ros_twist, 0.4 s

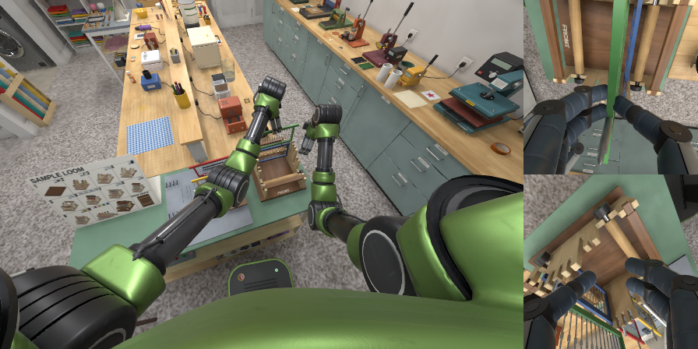R 593 -295 265, -7 22 -97, -92 36 15, 30, tips 0 -24 146, 12 23 147, -12 23 147. L 678 -174 323, -8 -19 -98, 99 12 -11, 1, tips 0 10 144, 12 -9 146, -12 -9 146. Base. Camera 103 -13 899, 51 -9 -85, -17 -99 0

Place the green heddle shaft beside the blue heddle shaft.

right_twist: {linear: {x: 0.000, y: 0.000, z: 0.000}, angular: {x: 0.00, y: 0.00, z: 0.00}}
right_gripper: {position: 0.030}
right_thumb: {thumb_x: 0.000, thumb_y: 0.000, thumb_z: 0.000}
right_index: {index_x: 0.000, index_y: 0.000, index_z: 0.000}
right_middle: {middle_x: 0.000, middle_y: 0.000, middle_z: 0.000}
left_twist: {linear: {x: -0.008, y: 0.007, z: -0.018}, angular: {x: -0.18, y: 0.03, z: -0.02}}
left_gripper: {position: 0.000}
left_thumb: {thumb_x: 0.000, thumb_y: 0.000, thumb_z: 0.000}
left_index: {index_x: 0.000, index_y: 0.000, index_z: 0.000}
left_middle: {middle_x: 0.000, middle_y: 0.000, middle_z: 0.000}
cmd_vel: {linear: {x: 0.000, y: 0.000}, angular: {z: 0.000}}
